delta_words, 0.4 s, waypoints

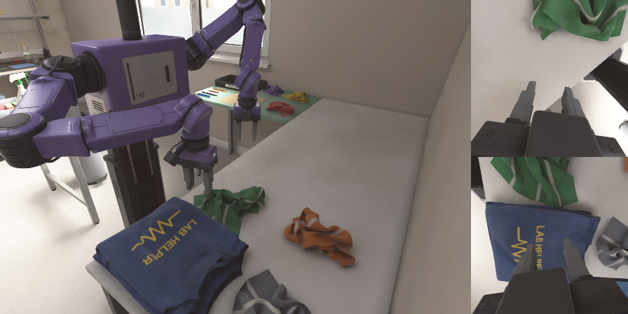R -97 430 577, 0 100 0, 94 0 -34, 45. L 44 431 891, 1 100 0, -100 1 7, 44. Base. Camera 1416, 0 50 86, 100 0 0

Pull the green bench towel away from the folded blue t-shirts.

R right 50 down 20 away 20 ccw 30 L left 46 down 20 near 29 cw 8 B500500500
